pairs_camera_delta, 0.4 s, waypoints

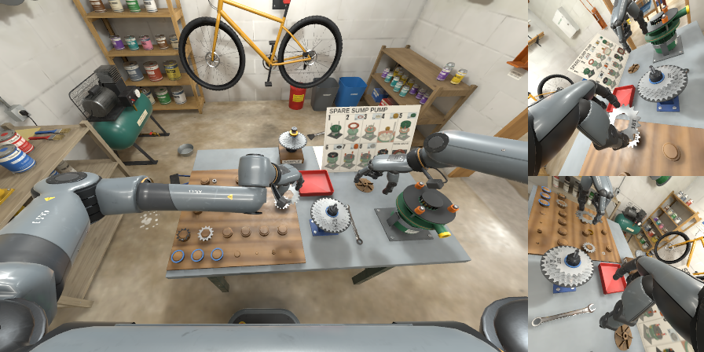R 357 26 624, 1 64 77, -80 -46 39, 50, tips 16 1 124, 28 91 125, 6 44 75, -13 40 66. L 81 51 621, 7 58 81, -75 57 -34, 36, tips 15 -10 124, 27 -80 125, 6 -45 64, -14 -43 57. Base. Head 0 50. Camera 705, 0 -64 -77

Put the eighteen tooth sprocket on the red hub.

R: position x=+0 y=+0 z=+0 grip=-1 thumb thumb_x=+0 thumb_y=+1 thumb_z=+0 index index_x=+0 index_y=+0 index_z=+0 middle middle_x=+0 middle_y=+0 middle_z=+0 ring ring_x=+0 ring_y=+0 ring_z=+0 | L: position x=+131 y=+12 z=-31 rotation rx=+2.3 ry=+1.9 rz=-1.6 grip=-15 thumb thumb_x=+3 thumb_y=-15 thumb_z=-1 index index_x=-1 index_y=+14 index_z=-2 middle middle_x=+0 middle_y=+0 middle_z=+1 ring ring_x=+0 ring_y=+1 ring_z=+1 | base forward=+0 left=+0 turn_left=+0.0 | head pan=-0.1 tilt=+0.0
